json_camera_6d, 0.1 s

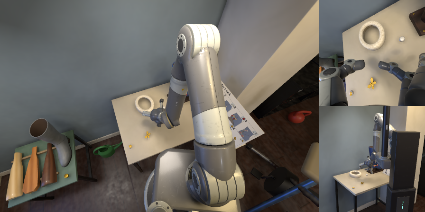R -47 54 976, -38 -4 92, 91 13 38, 33, tips 0 -30 158, 30 125 157, 0 27 160, -30 124 158. Base. Head 5 59. Camera 1005, 0 -52 -86
{"arm": {"position": [-0.047, 0.054, 0.976], "rotation": [0.137, -0.991, 0.013, 0.914, 0.131, 0.384], "gripper": 0.033, "thumb": [0.000, -0.030, 0.158], "index": [0.030, 0.125, 0.157], "middle": [0.000, 0.027, 0.160], "ring": [-0.030, 0.124, 0.158]}, "base": [0.000, 0.000, 0.000], "head": [0.087, 1.028]}

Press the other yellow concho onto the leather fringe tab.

{"arm": {"position": [-0.087, 0.087, 0.975], "rotation": [0.085, -0.988, 0.131, 0.946, 0.121, 0.300], "gripper": 0.033, "thumb": [0.000, -0.030, 0.158], "index": [0.030, 0.124, 0.157], "middle": [0.000, 0.027, 0.160], "ring": [-0.030, 0.125, 0.157]}, "base": [0.000, 0.000, 0.000], "head": [0.087, 1.027]}
